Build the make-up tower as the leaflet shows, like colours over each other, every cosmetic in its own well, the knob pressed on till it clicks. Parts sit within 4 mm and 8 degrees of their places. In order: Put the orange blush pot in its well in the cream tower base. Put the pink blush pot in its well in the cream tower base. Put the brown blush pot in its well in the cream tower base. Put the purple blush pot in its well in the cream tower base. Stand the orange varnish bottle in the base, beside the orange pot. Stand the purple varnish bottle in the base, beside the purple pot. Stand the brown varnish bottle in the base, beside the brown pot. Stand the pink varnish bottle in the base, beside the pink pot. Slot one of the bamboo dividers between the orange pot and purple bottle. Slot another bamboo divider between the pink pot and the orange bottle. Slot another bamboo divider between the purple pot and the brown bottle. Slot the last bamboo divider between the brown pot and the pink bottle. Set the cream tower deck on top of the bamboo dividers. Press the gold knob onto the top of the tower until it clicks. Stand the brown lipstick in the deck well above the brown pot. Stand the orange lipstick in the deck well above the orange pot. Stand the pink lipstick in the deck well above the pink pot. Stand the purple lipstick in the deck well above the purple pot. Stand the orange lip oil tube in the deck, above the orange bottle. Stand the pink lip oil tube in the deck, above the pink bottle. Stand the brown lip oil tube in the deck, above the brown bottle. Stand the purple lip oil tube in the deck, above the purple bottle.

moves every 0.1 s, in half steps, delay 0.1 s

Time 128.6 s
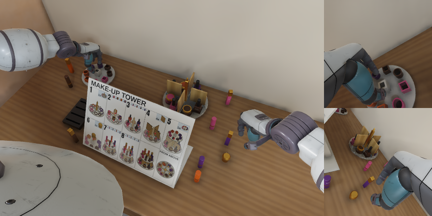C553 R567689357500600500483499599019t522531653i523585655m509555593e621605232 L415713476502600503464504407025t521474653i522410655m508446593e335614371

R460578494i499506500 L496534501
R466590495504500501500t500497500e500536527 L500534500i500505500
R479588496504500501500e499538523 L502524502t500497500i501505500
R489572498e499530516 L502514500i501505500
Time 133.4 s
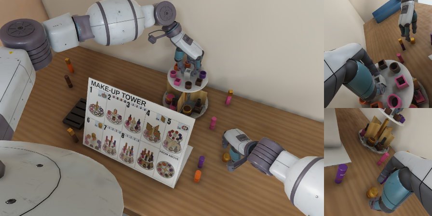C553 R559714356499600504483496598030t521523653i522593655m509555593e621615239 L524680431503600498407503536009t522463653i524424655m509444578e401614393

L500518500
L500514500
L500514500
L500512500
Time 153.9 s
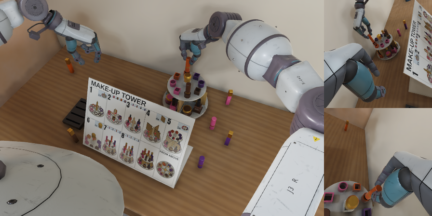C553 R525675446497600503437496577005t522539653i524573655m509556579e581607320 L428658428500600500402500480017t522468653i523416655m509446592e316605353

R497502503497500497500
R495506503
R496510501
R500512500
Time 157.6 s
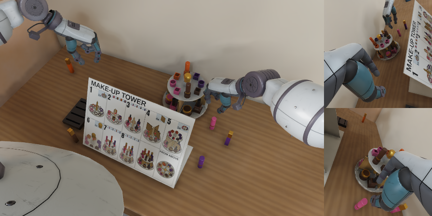C553 R550696396497600504437495577021t521529653i523588655m509555592e613611276 L428658428500600500402500480017t522468653i523416655m509446592e316605353

R507548484e504522491
R502522500500500500500e500510500
R500512500
hold
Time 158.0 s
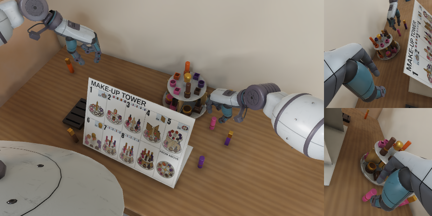C553 R551703394496600503437495577021t521529653i523588655m509555592e613614275 L428658428500600500402500480017t522468653i523416655m509446592e316605353

hold
R500504500500506500500
R500510502500510500500t500502500i500498500
R500520502500512500500t500505500i500495500
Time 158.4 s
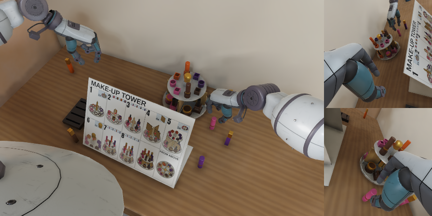C553 R551704394496600504440495580021t521529653i523587655m509555592e613613275 L428658428500600500402500480017t522468653i523416655m509446592e316605353

R500530500500512500500i500494500
R500536500t500504500i501494500
R500534500t500504500i501494500e496506509
R500522500i501494500e497502507
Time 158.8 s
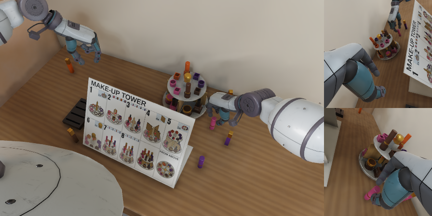C553 R551710394496600503444495583012t522535653i523580655m509555592e612615276 L428658428500600500402500480017t522468653i523416655m509446592e316605353

Rt500503500i501495500e498498502
Rt500504500i501495500
Rt500504500i500495500
Rt499500500i500499500
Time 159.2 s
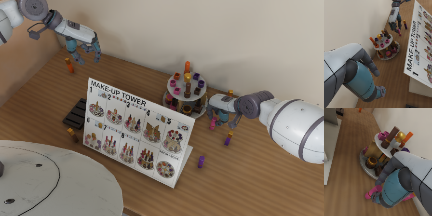C553 R551711394496600504444495583007t522538653i524575656m509555592e612615276 L428658428500600500402500480017t522468653i523416655m509446592e316604353

Rt501506498i501493497m500500499
Rt501513496i502487495m500499496
R500498500t502518495i503483494
R496480499m500500496
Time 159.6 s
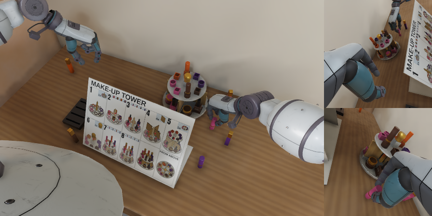C553 R551711394496600504444495583004t521539653i524573654m509554589e612615276 L428658428500600500402500480017t522468653i523416655m509446592e316604353

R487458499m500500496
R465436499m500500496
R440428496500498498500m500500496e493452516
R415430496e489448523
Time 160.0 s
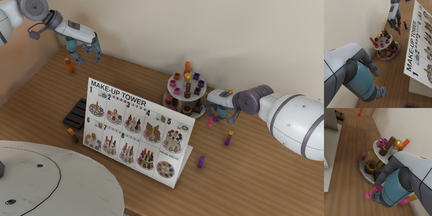C553 R542698394497600504443495582004t521539653i525573655m509554584e612608277 L428658427500600500402500480017t522468653i523416655m509446592e316605353

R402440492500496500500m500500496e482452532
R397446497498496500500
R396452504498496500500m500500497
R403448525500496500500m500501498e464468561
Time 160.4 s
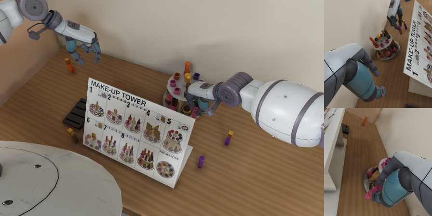C553 R521687393497600504441495581000t522548651i526564652m509554580e608600285 L428658428500600500402500480017t522468653i523416655m509446592e316604353

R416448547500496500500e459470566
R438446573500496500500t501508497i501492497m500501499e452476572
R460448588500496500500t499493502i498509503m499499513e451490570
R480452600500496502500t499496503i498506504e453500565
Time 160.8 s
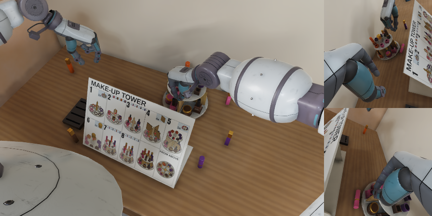C553 R510678406498600503439496579000t522548651i526565652m509555582e598595299 L428658428500600500402500480017t522468653i523416655m509446592e316604353

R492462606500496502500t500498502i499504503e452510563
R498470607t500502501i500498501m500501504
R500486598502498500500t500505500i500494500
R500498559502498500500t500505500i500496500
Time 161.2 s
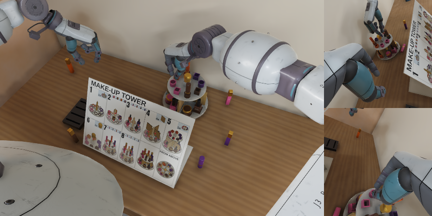C553 R509671427497600503437496578000t521547653i525568655m508554593e588599312 L428658428500600500402500480017t522468653i523416655m509446592e316604353

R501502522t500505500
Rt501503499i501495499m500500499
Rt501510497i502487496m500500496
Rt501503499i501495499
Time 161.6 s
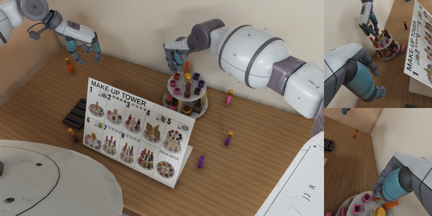C553 R509671429497600503437495578000t521549653i525564655m508555591e587600313 L428658427500600500402500480017t522468653i523416655m509446592e316604353

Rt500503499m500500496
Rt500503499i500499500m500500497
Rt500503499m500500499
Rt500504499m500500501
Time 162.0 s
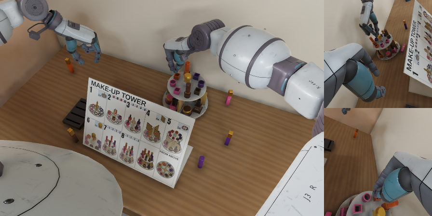C553 R509672430497600503437495578000t521549653i525565655m508555588e587600313 L428658428500600500402500480017t522468653i523416655m509446592e316604353

Rt501504499i501497499m500500501
R514502499500502500500t500501499i501500500
R533508499500506500500t500490500i499511501m500500502
R561516499500514500500t500480501i498518501m500500504
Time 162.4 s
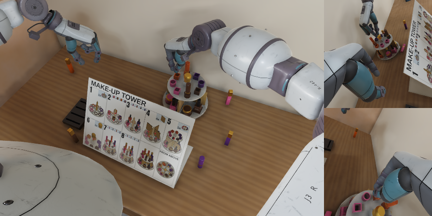C553 R512672430497600504438495579000t521547653i525568656m508555589e588600312 L428658428500600500402500480017t522468653i523416655m509446592e316604353

R585520496500518500500t500481500i496523500m500500504e530500467
R601524495500522500500i498514499e534498460
R607524496500522500500e534504460
R607528496500524500500e532508460
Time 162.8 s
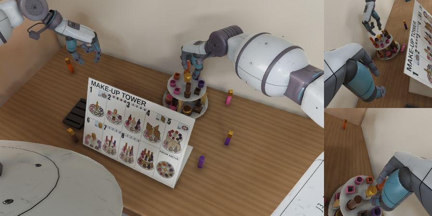C553 R531677429497600504450495587022t521529653i522588655m508555593e595601305 L428658428500600500402500480017t522468653i523416655m509446592e316604353

R610526497500524500500e530504461
R607528496500524500500e527506464
R607536494500522500500e524512468
R604540496500522498500
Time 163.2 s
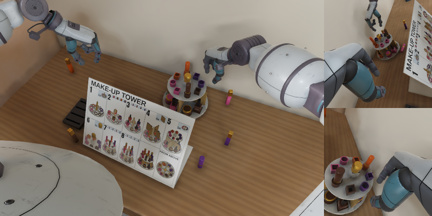C553 R553683428497600504465495594022t521528653i523588655m508555593e601603297 L428658428500600500402500480017t522468653i523416655m509446592e316604353

R597550496500522498500
R581566497500518498500
R563576499502514500500e507534492
R538572498e500528502
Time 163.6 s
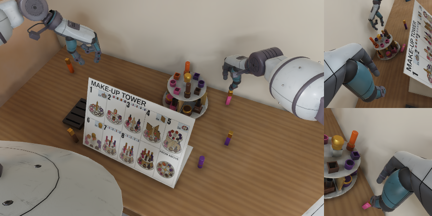C553 R571697427498600504478495598023t521528653i523588655m508555593e603609294 L428658428500600500402500480017t522468653i523416655m509446592e316604353

R516554499e498520502
R504528501e497514505
R500512500e498506502
hold
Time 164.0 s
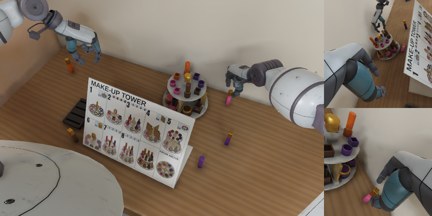C553 R572702428498600505478495598023t521528653i523588655m508555593e603612295 L428658428500600500402500480017t522468653i523416655m509446592e316604353

hold
hold
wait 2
R502500498
hold
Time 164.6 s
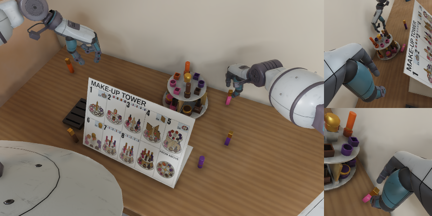C553 R572702427498600505478495598023t521528653i523588655m508555593e603612294 L428658428500600500402500480017t522468653i523416655m509446592e316604353

hold
hold
R498480500
R497462497500496500500t500501501i500498500
R490458484502484502500t500502500i500496499
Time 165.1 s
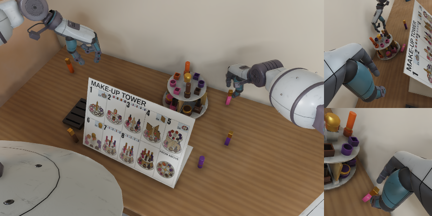C553 R572699427498600505478495597022t521529653i523588655m508555593e603611293 L428658428500600500402500480017t522468653i523416655m509446592e316604353

R481474469503472503500t501506499i501493498m500500498
R478490462505464503500t500501500i499500500m500499500
R475498460505460503500m500500501
R475504460505460505500m500500501
